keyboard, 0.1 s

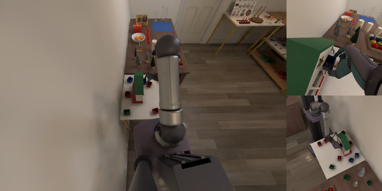R 24 734 589, -50 87 -4, -6 1 100, 30, tips 15 15 124, 16 74 125, 7 45 63, -10 43 56, -22 42 51. Base. Camera 934, 0 87 50, 100 0 0

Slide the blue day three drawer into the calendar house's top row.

> a2 x15
